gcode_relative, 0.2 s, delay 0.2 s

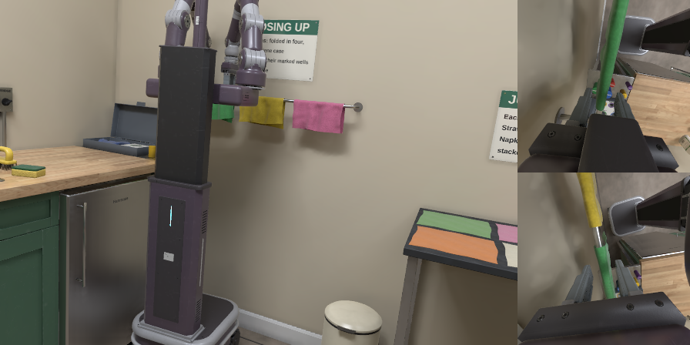R 327 28 1293, 0 0 -100, -100 9 0, 42. L 342 191 1289, 0 0 -100, -100 9 0, 42. Base. Camera -1623 -848 1270, 93 32 -18, 34 -94 9

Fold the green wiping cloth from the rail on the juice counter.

T1 G91 G1 X-0.2 Y0.6 Z-6.6
T2 G91 G1 X-0.3 Y0.6 Z-5.8
